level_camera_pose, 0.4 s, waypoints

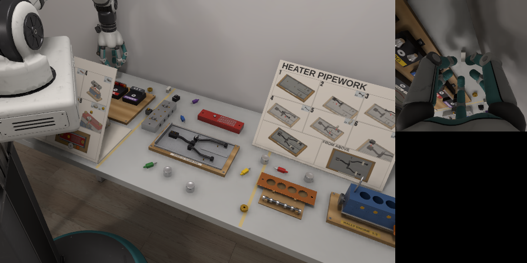R -324 662 1236, 0 100 0, 98 0 -21, 38, tips 0 -27 146, 26 -8 146, 16 22 147, -16 22 147, -26 -8 146. Base. Camera 733, 4 64 77, 100 -6 0
R419665559500600500598500479038t500500500i500500500m500500500r500500500l500500500 B500500500

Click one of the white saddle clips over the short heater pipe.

R419678561500600500598500478038r500500499
